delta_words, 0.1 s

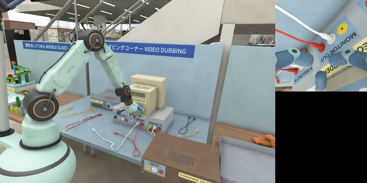R 14 515 1047, 38 87 31, 24 -41 88, 26, tips 0 -21 132, 18 11 132, -18 10 132. Base. Camera 622, 1 29 96, 100 -4 0

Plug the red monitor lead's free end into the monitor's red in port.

R left 3 down 2 near 1 tipnear 1 ccw 1 close 1t500500500i501500500m500500501
